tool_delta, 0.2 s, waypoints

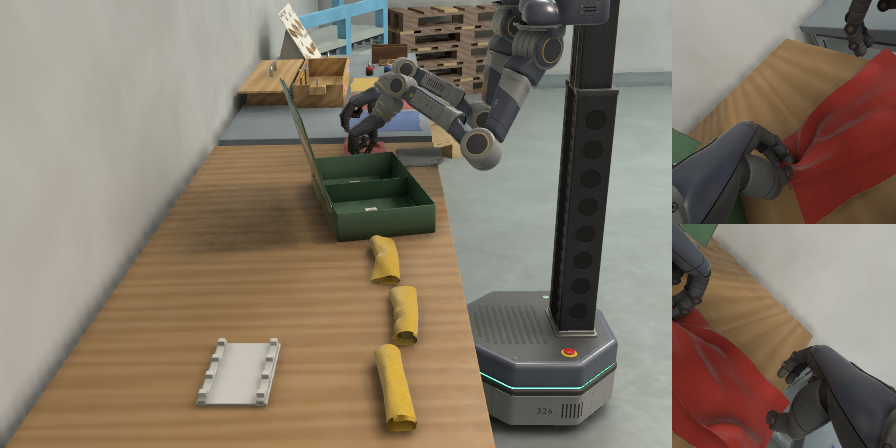R 41 649 2339, -23 97 -5, -95 -24 -21, 45, tips 15 17 125, 24 77 125, 6 77 125, -10 40 66, -22 39 60. L 55 676 2129, 0 100 0, 99 0 -15, 0, tips 15 -45 121, 23 -56 125, 5 -52 123, -10 -42 56, -22 -42 51. Base. Camera 1542, -1 38 92, 100 4 0

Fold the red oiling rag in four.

R500500500500500500499t500500500i500500500m500500500r500500500l500500500 L501505495498500498500t504477488i498515494m500512493r500499499l500500500 B500500500
